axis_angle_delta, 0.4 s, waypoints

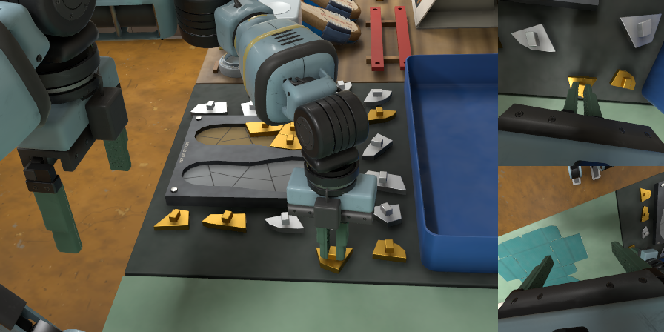R 424 -145 299, 0 0 -100, 0 100 0, 110. L 614 98 25, 0 0 -100, 100 -4 0, 11. Base. Camera 715 -589 695, -23 77 -60, 97 23 -9

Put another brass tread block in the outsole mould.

right position: 0.0 0.0 0.0
left position: -1.3 2.2 4.9; rotation: -0.30 -0.14 0.94 0.8; gripper: 0.0
